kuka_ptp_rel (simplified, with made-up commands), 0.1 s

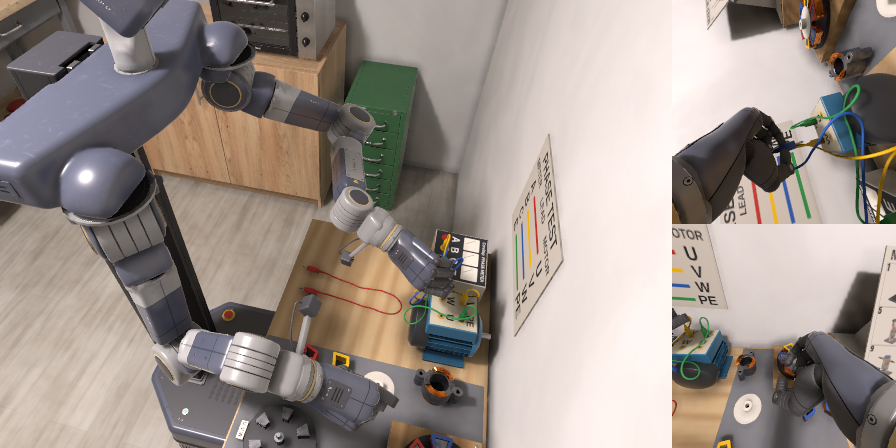R joints 43 20 -16 114 35 -86 16, 498 -281 1009, 28 47 -84, 93 -34 12, 9, tips 17 30 106, 18 64 108, 6 44 74, -10 41 66, -21 39 60. L joints 14 63 -86 91 -3 -60 5, 610 -43 1026, 83 32 -45, -39 92 -8, 0, tips 18 -35 106, 19 -56 108, 7 -45 63, -10 -43 56, -22 -41 51. Torso joints 612. Base. Camera 498 -593 1743, -14 66 -74, 97 23 1

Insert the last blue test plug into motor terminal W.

R: GRIP(9.0)
L: PTP_REL {A1 0.23, A2 -0.96, A3 -0.42, A4 -0.88, A5 -1.26, A6 1.07, A7 0.59}
L: GRIP(0.0)
L: SET_thumb({thumb_x -0.3, thumb_y 1.4, thumb_z 1.4})
L: SET_index({index_x 0.0, index_y -1.5, index_z 1.0})
